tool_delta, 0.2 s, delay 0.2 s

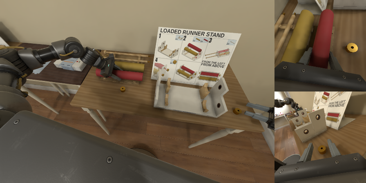R 549 475 237, -74 29 60, 63 0 78, 48. L -113 498 497, 64 76 13, -14 28 -95, 53. Base. Camera 526, 0 81 59, 100 0 0

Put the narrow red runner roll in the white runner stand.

R500500500500500500500 L510495489500500500494 B500500500
